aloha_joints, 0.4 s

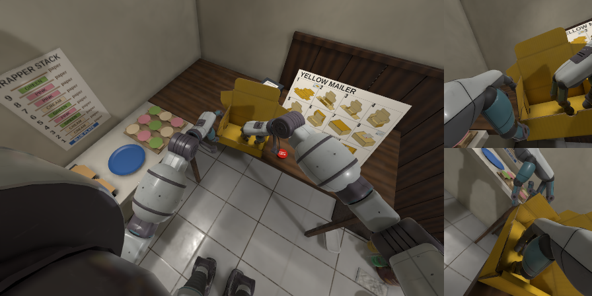R joints 46 27 -57 96 52 -55 -34, 631 55 825, 25 -1 -97, 17 98 4, 25, tips 21 35 153, 30 81 155, 6 81 154. L joints -1 11 0 121 6 -42 21, 598 219 884, 50 -20 -84, -86 -19 -47, 52, tips 21 -9 153, 35 -112 153, 7 -50 80. Torso joints 555. Base. Camera 110 23 1522, 51 18 -84, 34 -94 0
[-0.021, 0.188, -0.008, 2.110, 0.111, -0.734, 0.373, 0.44, 0.021, -0.009, 0.153, 0.035, -0.112, 0.153, 0.007, -0.050, 0.080, 0.811, 0.465, -1.000, 1.680, 0.908, -0.960, -0.585, 0.21, 0.021, 0.035, 0.153, 0.030, 0.081, 0.155, 0.006, 0.081, 0.154, 0.555, 0.000, 0.000, 0.000]

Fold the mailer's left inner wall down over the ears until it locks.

[-0.028, 0.135, -0.017, 2.112, -0.013, -0.693, 0.391, 0.39, 0.021, -0.009, 0.153, 0.023, -0.099, 0.156, 0.008, -0.050, 0.080, 0.811, 0.458, -1.010, 1.663, 0.892, -0.964, -0.587, 0.24, 0.021, 0.035, 0.153, 0.032, 0.088, 0.157, 0.006, 0.081, 0.154, 0.553, 0.000, 0.000, 0.000]
